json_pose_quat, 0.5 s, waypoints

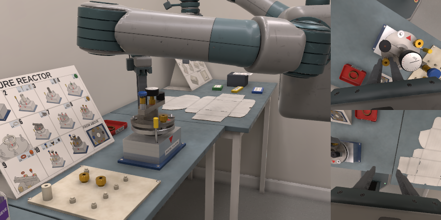R 473 -133 268, 0 0 -100, 0 -100 0, 70. L 537 129 141, 0 0 -100, -60 80 0, 24. Base. Camera 42 1028 414, 40 -88 -27, -91 -41 -2
{"right": {"position": [0.473, -0.133, 0.268], "rotation": [0.001, 1.000, 0.000, 0.001], "gripper": 0.070}, "left": {"position": [0.537, 0.129, 0.141], "rotation": [0.001, 0.317, -0.948, -0.001], "gripper": 0.024}, "base": [0.000, 0.000, 0.000]}

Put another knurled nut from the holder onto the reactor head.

{"left": {"position": [0.537, 0.128, 0.140], "rotation": [0.001, -0.312, -0.950, -0.001], "gripper": 0.000}}
